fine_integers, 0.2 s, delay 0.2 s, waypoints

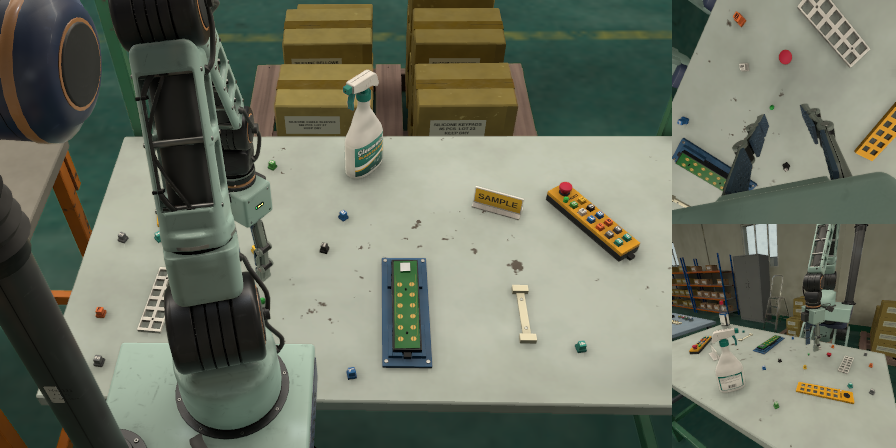R 352 31 84, -9 0 -100, 61 79 -5, 59. Base. Camera -488 -180 1085, 68 4 -73, 3 -100 -3
35231,3054,8377,-9794,-28938,382,5902,0,0,0

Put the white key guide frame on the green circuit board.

34610,8478,8385,-7007,-29482,194,5836,33,28,6
